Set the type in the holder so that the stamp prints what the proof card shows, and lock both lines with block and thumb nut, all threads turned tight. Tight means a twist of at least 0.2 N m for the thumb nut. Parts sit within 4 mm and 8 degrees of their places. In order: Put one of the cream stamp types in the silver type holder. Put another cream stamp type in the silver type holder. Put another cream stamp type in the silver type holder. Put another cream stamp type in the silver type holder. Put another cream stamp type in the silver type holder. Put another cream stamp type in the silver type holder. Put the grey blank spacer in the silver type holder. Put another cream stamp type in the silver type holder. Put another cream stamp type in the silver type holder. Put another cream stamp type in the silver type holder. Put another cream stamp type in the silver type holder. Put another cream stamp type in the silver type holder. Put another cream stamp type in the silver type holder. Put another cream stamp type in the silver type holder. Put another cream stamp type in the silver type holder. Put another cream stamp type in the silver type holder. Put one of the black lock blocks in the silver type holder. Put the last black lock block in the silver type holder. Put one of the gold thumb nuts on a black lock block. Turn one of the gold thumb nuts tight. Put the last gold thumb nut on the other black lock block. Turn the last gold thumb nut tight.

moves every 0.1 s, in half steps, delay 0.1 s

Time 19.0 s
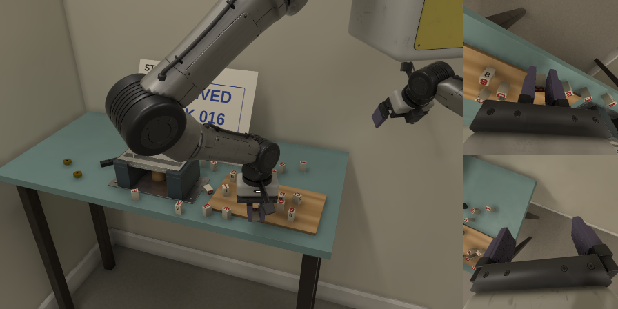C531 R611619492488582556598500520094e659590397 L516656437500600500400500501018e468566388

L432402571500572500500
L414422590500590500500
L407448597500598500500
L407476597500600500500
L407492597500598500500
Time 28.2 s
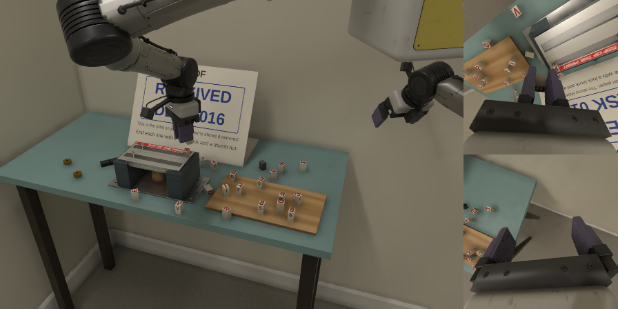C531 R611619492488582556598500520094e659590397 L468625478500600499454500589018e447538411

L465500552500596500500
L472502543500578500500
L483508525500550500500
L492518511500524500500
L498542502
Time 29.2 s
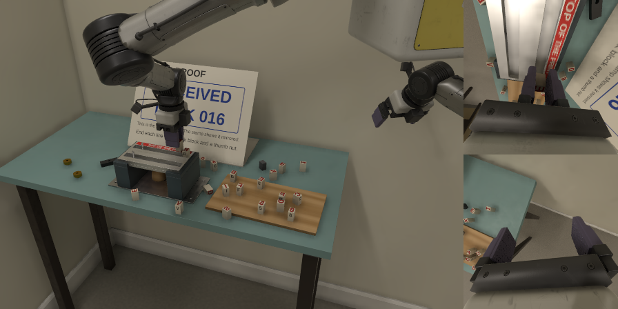C531 R611619492488582556598500520094e659590397 L461638491500600499532500595018e452551421

L500500500
hold
L500500500
L502504500
L504508499
L504510497
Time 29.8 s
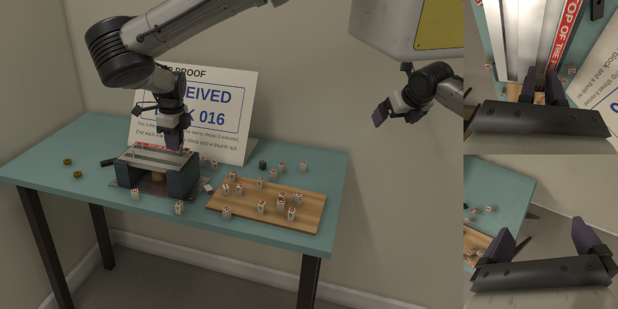C531 R611619492488582556598500520094e659590397 L461639491500600500532500595018e453551421

L502510498
L502508500
L502506500
L500504500
hold
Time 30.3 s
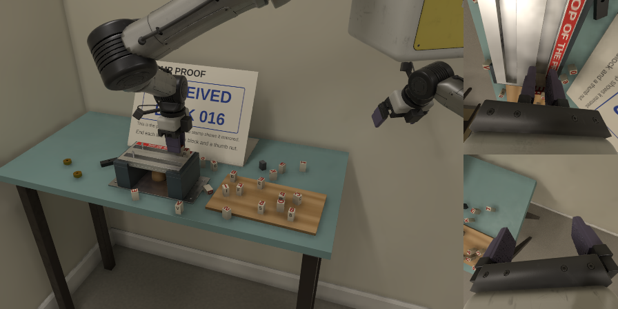C531 R611619492488582556598500520094e659590397 L461641491500600500532500595018e453553421

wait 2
L504502499
L506506499
L506508497
L504508499500500500510
L502504500500500500508
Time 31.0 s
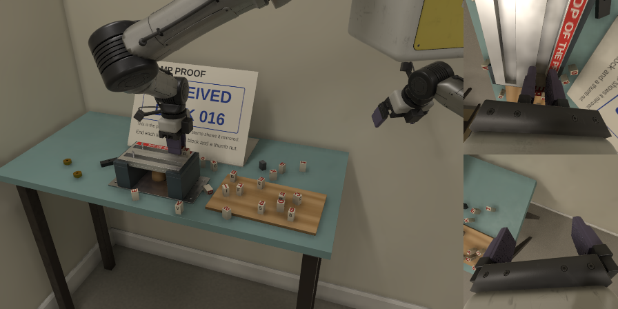C531 R611619492488582556598500520094e659590397 L462643490500600500532500595018e454553421

hold
hold
hold
L500500500
L498498500
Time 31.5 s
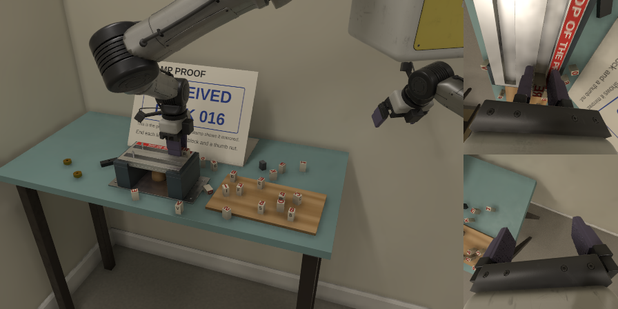C531 R611619492488582556598500520094e659590397 L462643490500600500532500595026e454554421

L498488500
L500476500
L500470500
L502472498500498500497
L513482492500490500500
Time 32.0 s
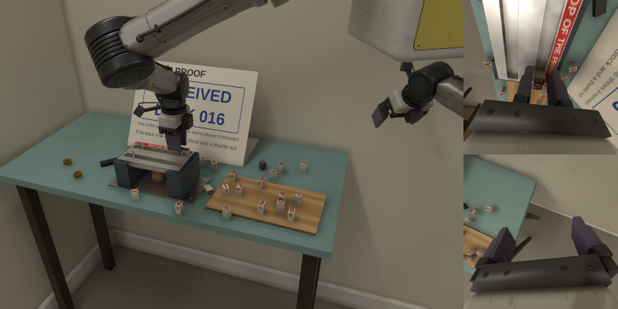C531 R611619492488582556598500520094e659590397 L462638490500600500532500595026e453551421

L530492481500476500500
L559500465500454500500
L584502451500434500500
L601502442500420500500
L606500438500414500500
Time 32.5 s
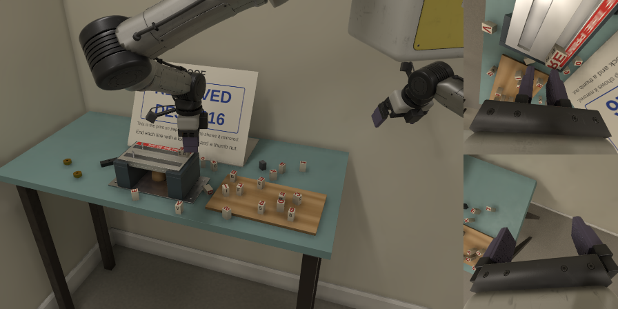C531 R611619492488582556598500520094e659590397 L473637484500600500502500600023e452550416

L610502435500410500500
L610508435500410500500
L610524435500410498500
L608544437500410498500
L602564440500416500500
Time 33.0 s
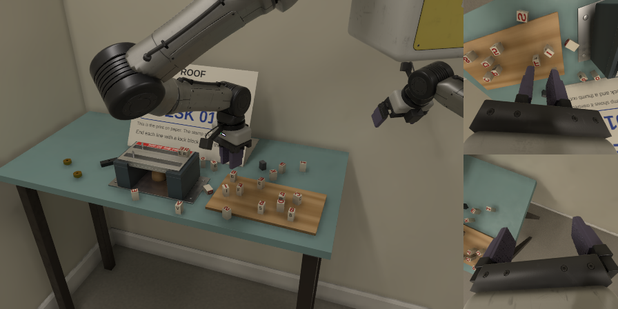C531 R611619492488582556598500520094e659590397 L504640466500600500426500567023e458559406

L595574443500422500500
L572562457500442500500
L545542473500462500500
L519520489500482500500
L506506497500494500500
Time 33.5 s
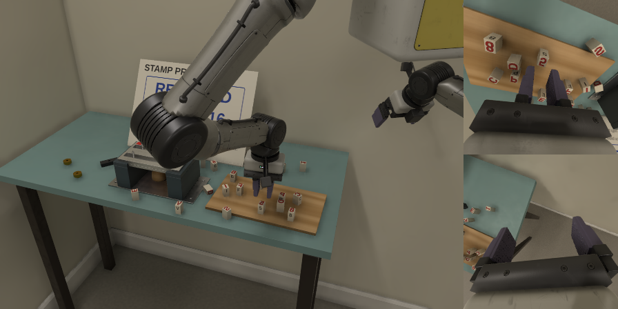C531 R611619492488582556598500520094e659590397 L522654455500600500402500520023e476576395

hold
hold
L502490500
L506482499
L526484496
L547492493500502500500
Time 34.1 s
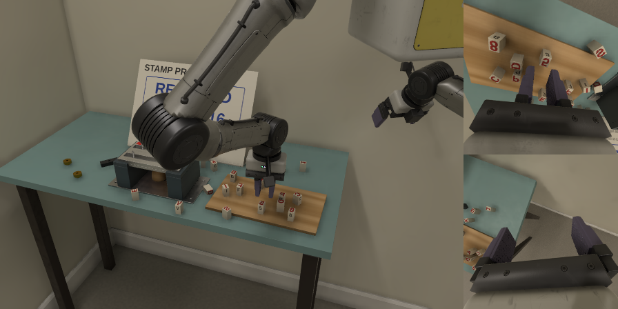C531 R611619492488582556598500520094e659590397 L523653455500600500402500519023e476577395

L557502491
L545510493500502500500
L523524494
L508532499
L500538500
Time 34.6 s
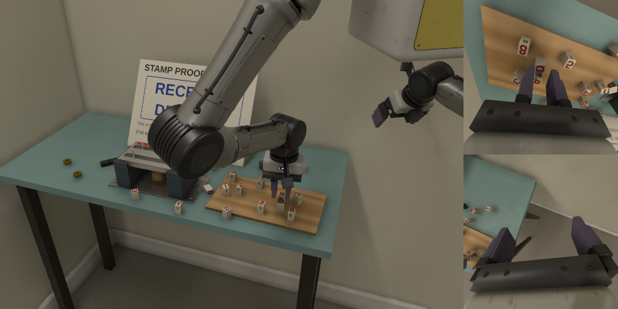C531 R611619492488582556598500520094e659590397 L533654453500600500402500521023e483582394

L500538500
L500528500
L500514500500500500491
hold
hold
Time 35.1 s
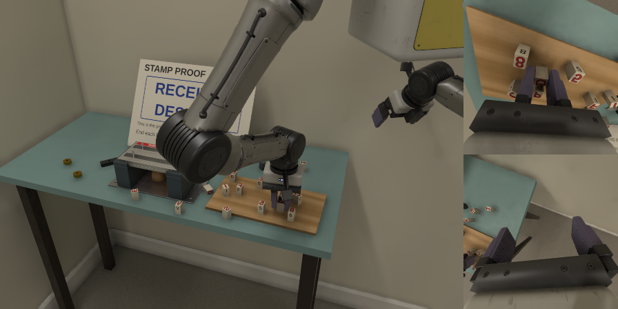C531 R611619492488582556598500520094e659590397 L534662453500600500402500521023e486584395

hold
hold
hold
L500498500500500500495
L500486500
L500470500
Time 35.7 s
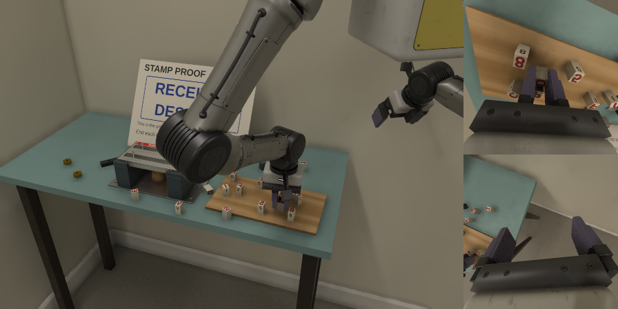C531 R611619492488582556598500520094e659590397 L533662453500600500402500521018e486584395

L498444500
L496420501500502500500
L483404507500508500500
L460400516500518500500
L428412531500532500500
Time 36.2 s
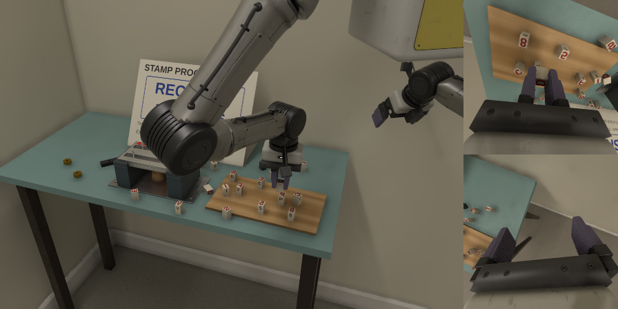C531 R611619492488582556598500520094e659590397 L531643454500600500403500524018e480579394

L401428541500546500500
L382454548500552500500
L378478549500554500500
L378494549500556500500
L380498548500556500500
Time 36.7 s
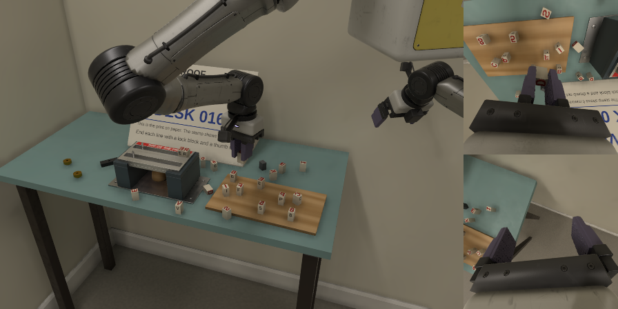C531 R611619492488582556598500520094e659590397 L505630465500600500421500562018e459559402

L378498551500556500500
L378498549500554502500
L378500549500556502500
L380502548500556500500
L380504548500556500500
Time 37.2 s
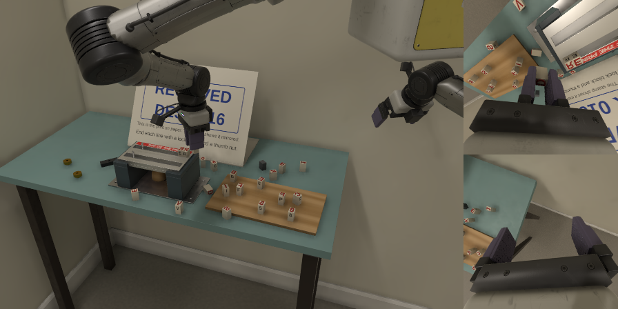C531 R611619492488582556598500520094e659590397 L473630477500600500460500592018e450545409

L378508549500556500500
L380520548500556502500
L380532548502556502500
L386538547502554502500
L395536542500550502500
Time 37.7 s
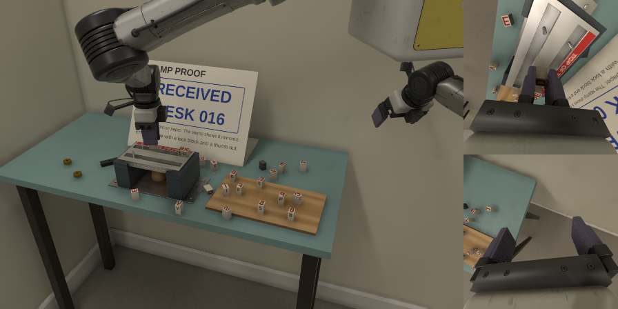C531 R611619492488582556598500520094e659590397 L442635489501600500508500600018e451547418

L424528532498538502500
L452518519500524502500
L477510509500512502500
L492506503
hold
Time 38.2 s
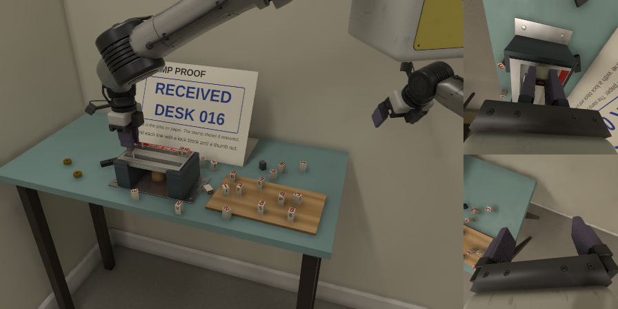C531 R611619492488582556598500520094e659590397 L427640495500600500531500595018e455554429

L500500500
hold
hold
L500500500500502498511
hold
L500500500500500500500
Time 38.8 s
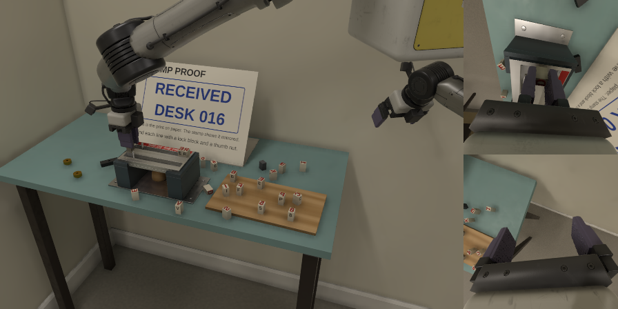C531 R611619492488582556598500520094e659590397 L427640495500600500532500595018e455554429

hold
hold
hold
L500498500
L500490500
L500482500
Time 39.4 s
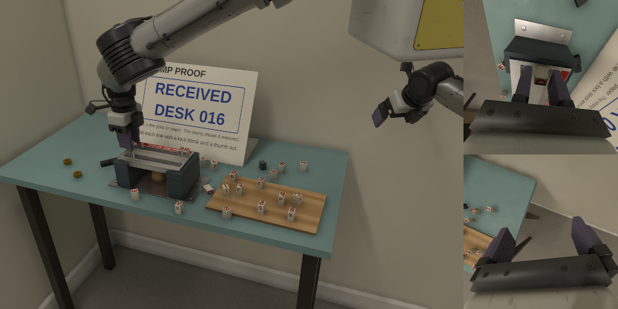C531 R611619492488582556598500520094e659590397 L427640495500600500532500595029e455554429

L496472503
L494470503
L487478506
L481490505
L486498504
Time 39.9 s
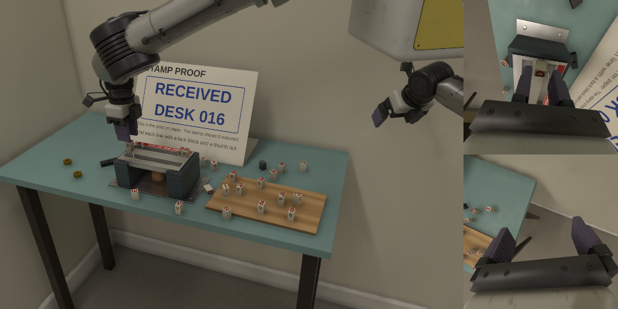C531 R611619492488582556598500520094e659590397 L426634496500600500532500595029e453551428

hold
hold
L498506500
L498514502
L498528502
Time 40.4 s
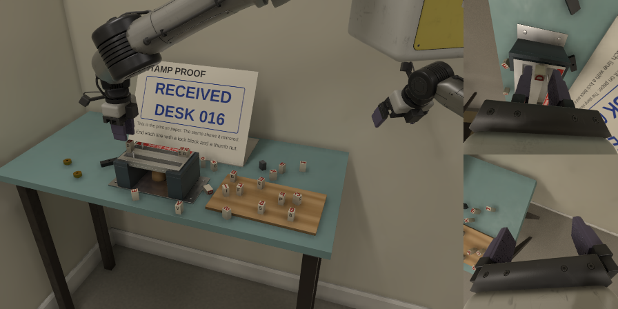C531 R611619492488582556598500520094e659590397 L424634496500600500532500595029e454552429

L500538500
L500530500
L500514500500500500485
L498504500
hold
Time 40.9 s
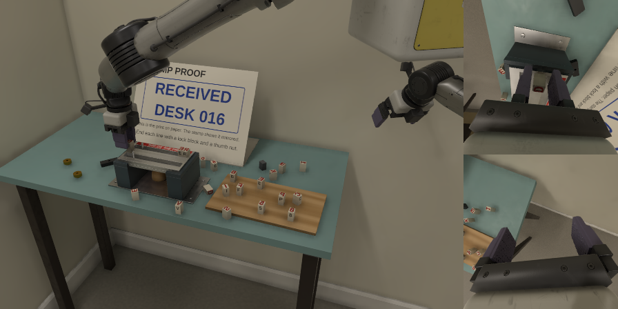C531 R611619492488582556598500520094e659590397 L424641497500600500532500595029e456555433

hold
hold
hold
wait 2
L502498500500500500495
L504486499
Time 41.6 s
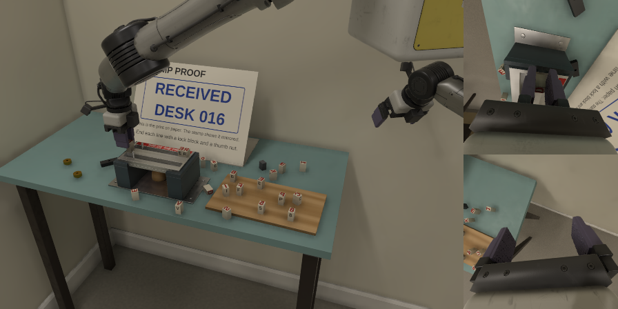C531 R611619492488582556598500520094e659590397 L424641497500600500532500595019e456556433

L509474495
L530474483
L560484467
L592494452
L612498441
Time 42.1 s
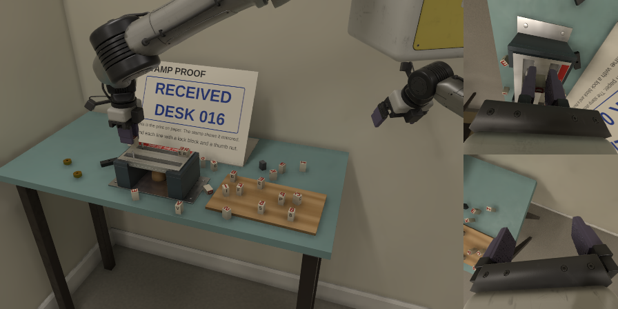C531 R611619492488582556598500520094e659590397 L430636493499600500532500595018e453551425

L618500438
L610504441
L587514457
L558520471
L528516488
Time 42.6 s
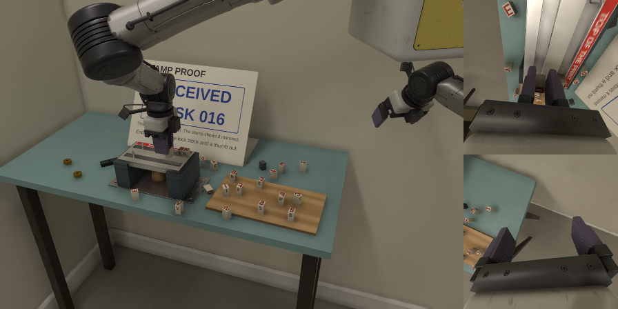C531 R611619492488582556598500520094e659590397 L457637479500600500532500595018e450545412

hold
hold
L498500500
hold
hold
L502504500
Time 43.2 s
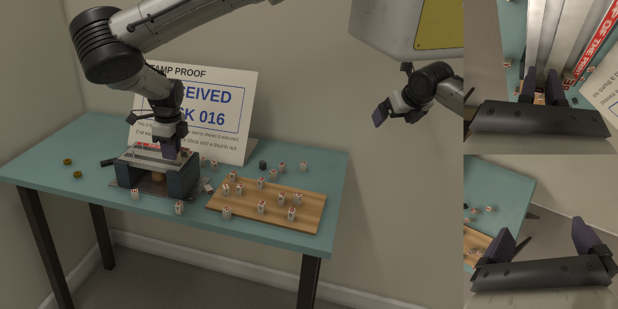C531 R611619492488582556598500520094e659590397 L460639478500600500532500595018e450546411

L502508498
L504510497
L502508500
L502508500
L502506500
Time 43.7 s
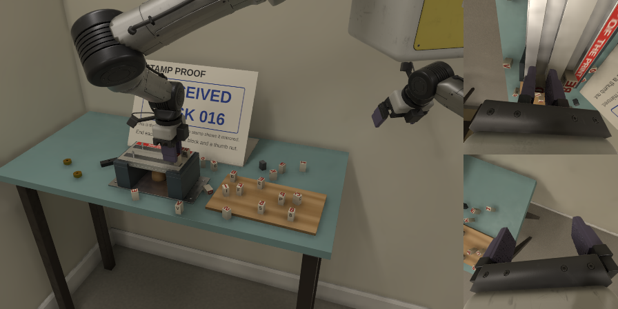C531 R611619492488582556598500520094e659590397 L460641477500600500532500595018e451547412

hold
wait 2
L502504500
L506508497
L506508497
L502506500500500500511
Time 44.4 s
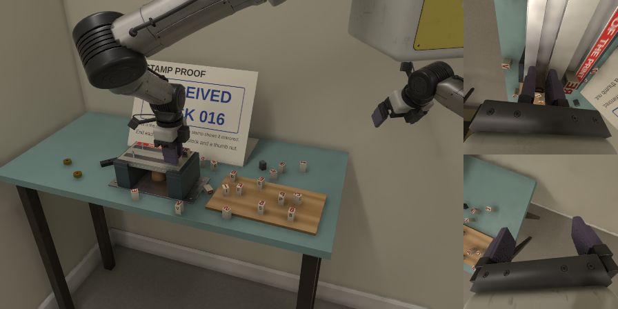C531 R611619492488582556598500520094e659590397 L461642477500600500532500595018e451548412

hold
hold
hold
hold
hold
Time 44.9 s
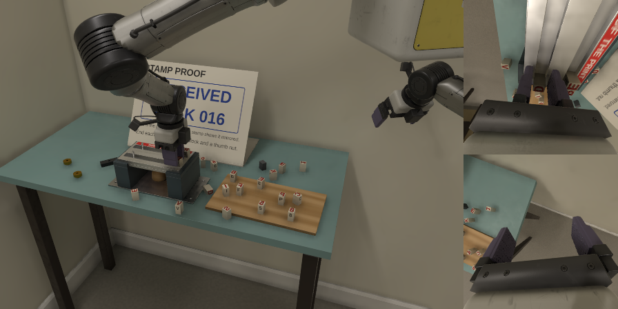C531 R611619492488582556598500520094e659590397 L462643477500600500532500595029e452549412

L500498500
L500488500
L500476500
L500470500
L502472500
L516482500500502500500
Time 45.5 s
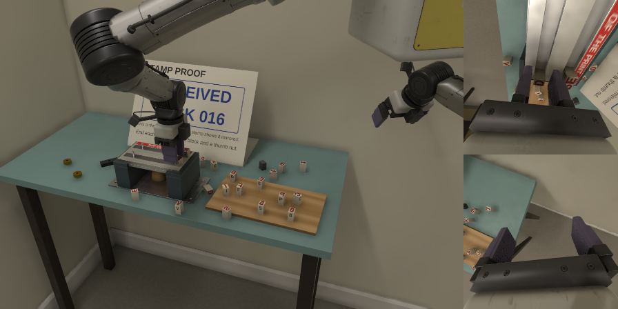C531 R611619492488582556598500520094e659590397 L462639477500600500532500595029e450546411

L536494501500504500500
L571500503500508500500
L598502506500510500500
L618502507500512500500
L625508508500512500500
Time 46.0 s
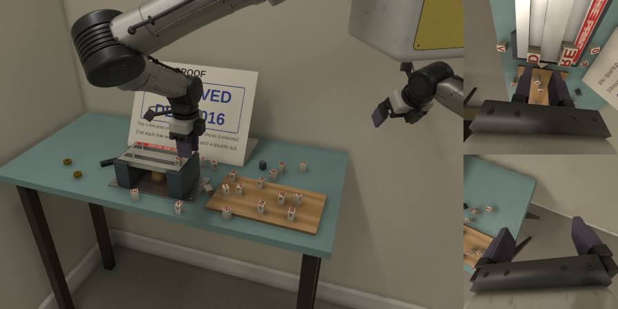C531 R611619492488582556598500520094e659590397 L474637478500600500536500593029e451548412

L628524507500512500500
L626546507500512500500
L622568506500512498500
L610576506500512500500
L583564504500510500500
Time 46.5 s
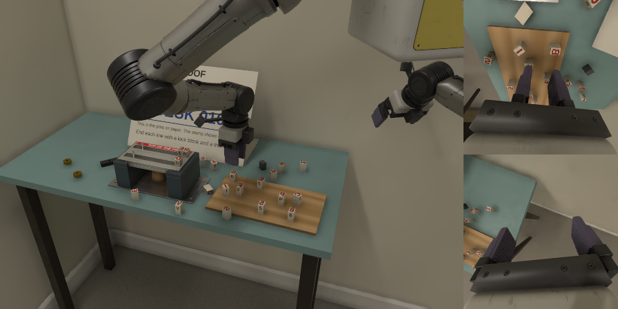C531 R611619492488582556598500520094e659590397 L503643480500600500545500589029e463567418

L553542502500506500500
L522520501
R498500500
hold
hold
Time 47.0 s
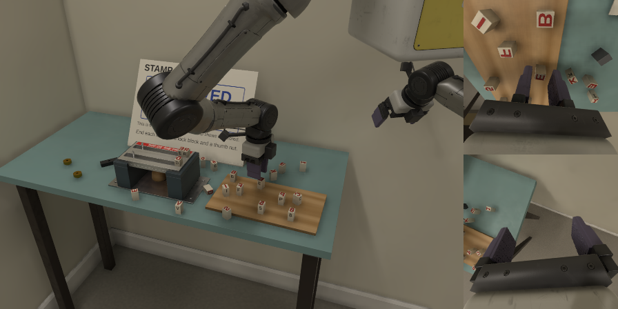C531 R611619492488582556598500520094e659590397 L519655480500600500550500586029e472577421

L500506502500504500500
L501514504500508500500
L501528504
L500536500
L500530498
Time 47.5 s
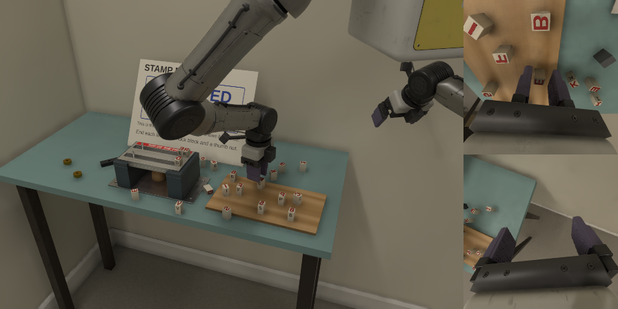C531 R611619492488582556598500520094e659590397 L519659481500600500553500585029e473578422

L500514500500500500485
L500504502
hold
hold
hold
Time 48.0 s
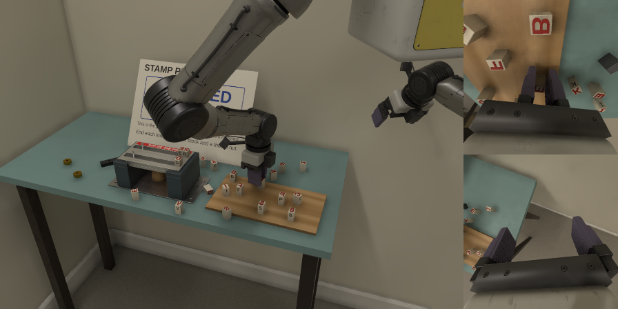C531 R611619492488582556598500520094e659590397 L519662481500600500553500584019e475579423

hold
L496498501500500500495
L484486498500498500500
L465470499500496500500
L431446498500492500500
L401424499500490500500
L380406498500488500500
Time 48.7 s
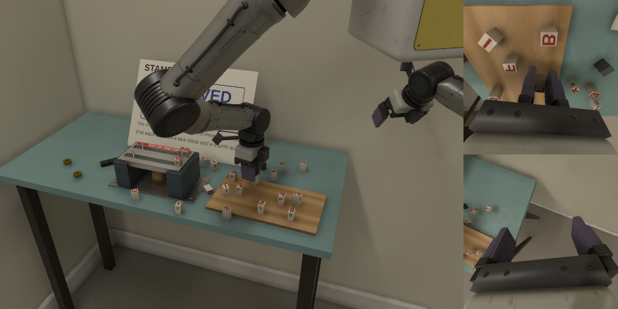C531 R611619492488582556598500520094e659590397 L512656481500600500551500586018e469574421

L374398497500486500500
L374400497500486500500
L372408497500486500500
L372430497500486498500
L376452496498486498500
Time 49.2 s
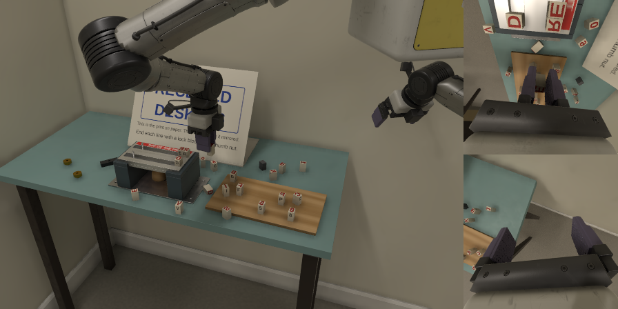C531 R611619492488582556598500520094e659590397 L480632480500600500540500591018e451547413

L398476497498488500500
L423494497500492502500
L455510499
L480524499
L498546498
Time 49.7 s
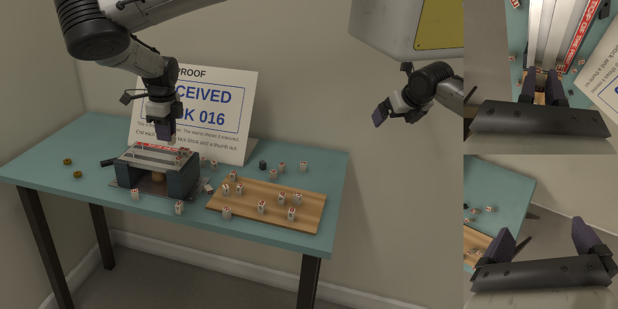C531 R611619492488582556598500520094e659590397 L457626479500600500532500595018e447536411

L502562500
L502558500
L500540500
L500520500
hold
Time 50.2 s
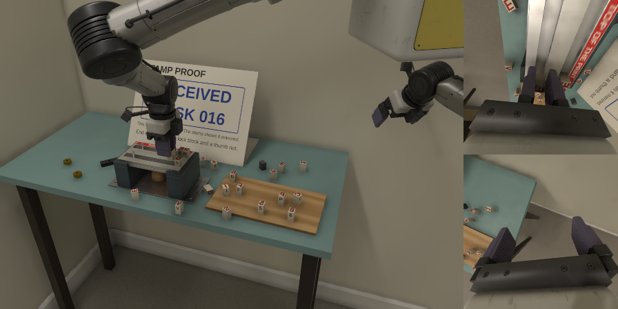C531 R611619492488582556598500520094e659590397 L457637479500600500532500595018e450545413

L500500500
hold
L500500500
L502504500
L502508500
L502510500
L502508500
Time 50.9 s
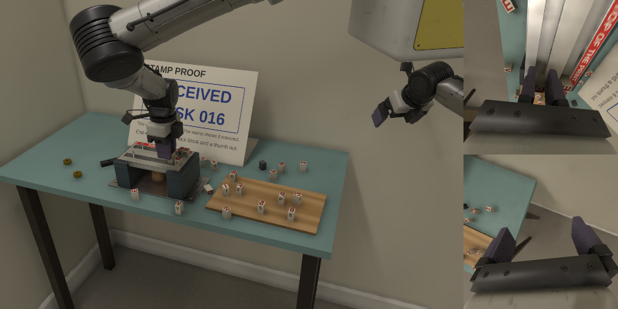C531 R611619492488582556598500520094e659590397 L457639479500600500533500595018e450546413

L502508500
L502506498
hold
L500500500
hold
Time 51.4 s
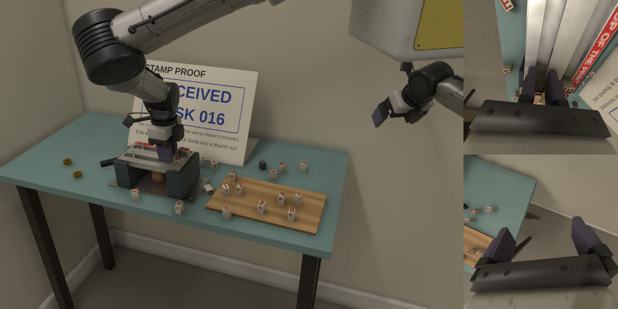C531 R611619492488582556598500520094e659590397 L457642479500600500533500595018e451547413

hold
L504504499
L506508497
L506508497
L502506500500500500511
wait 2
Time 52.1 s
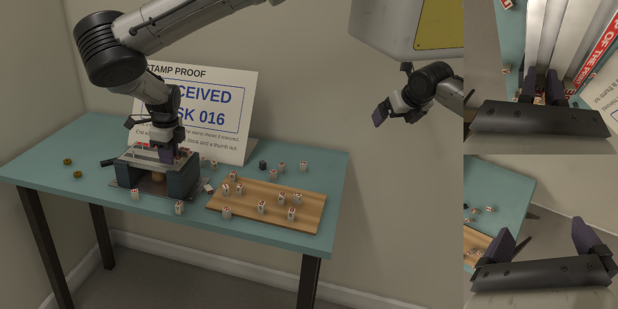C531 R611619492488582556598500520094e659590397 L458643478500600500532500595018e451548413

hold
L500500500
hold
L500498500
L500486500
L500472500
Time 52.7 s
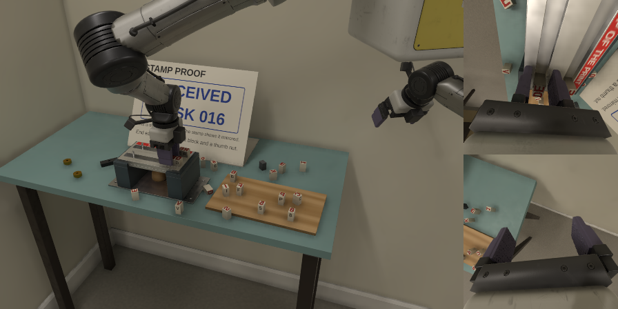C531 R611619492488582556598500520094e659590397 L458643478500600500533500595029e451548413

L498456500500498500500
L504450497500496500500
L520464487500484500500
L543486473500470498500
L572506453500446498500
